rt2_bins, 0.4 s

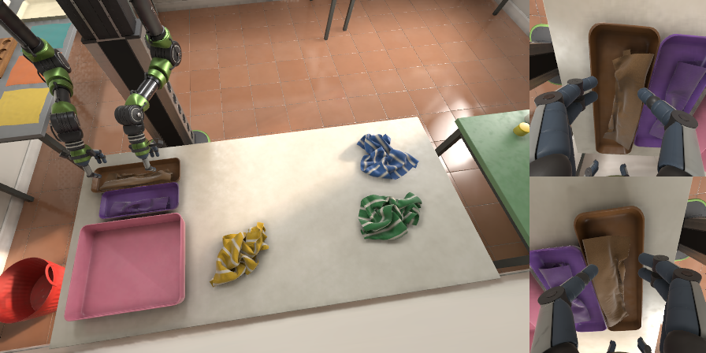R 425 -129 105, 1 1 -100, -100 2 -1, 56, tips 0 -37 146, 12 37 147, -12 37 147. L 428 105 109, 0 1 -100, 100 -1 0, 56, tips 0 37 146, 12 -36 147, -12 -36 147. Base. Camera 1035 525 1057, -44 5 -90, 14 99 -1

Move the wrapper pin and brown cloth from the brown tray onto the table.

0 128 132 128 127 128 128 141 128 128 128 128 128 128 128 128 128 128 132 127 127 128 128 142 128 128 128 128 128 128 128 128 128 128 124 128
